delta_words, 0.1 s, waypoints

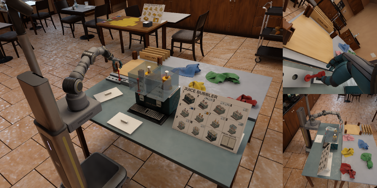R -273 846 1719, 4 99 -10, 92 0 38, 26, tips 13 20 104, 18 59 105, 4 58 105. Base. Camera 1005, -4 55 83, 100 7 0

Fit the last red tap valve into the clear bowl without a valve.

R away 1 open 1t500500500i500500500m500500500 B500501500
